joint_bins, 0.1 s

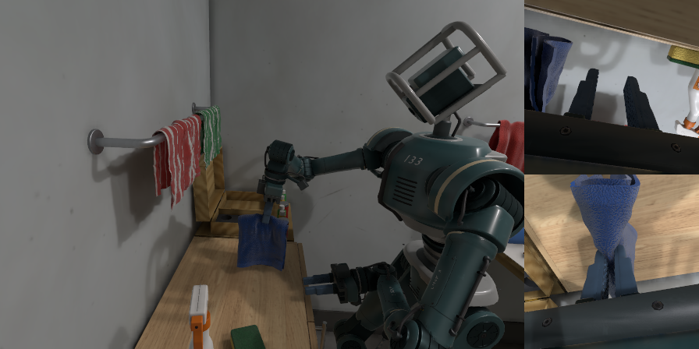R joints 70 18 -59 99 63 -112 69, 476 -54 186, 17 0 -98, 2 100 1, 8. L joints 38 31 -108 122 -52 -101 99, 357 80 48, 99 -2 -17, 2 100 0, 30. Torso joints 391. Base. Camera 513 781 585, -2 -95 -30, -100 1 3

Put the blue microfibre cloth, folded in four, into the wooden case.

134 132 125 126 134 131 126 11 128 128 128 129 128 128 127 71 127 128 128 128
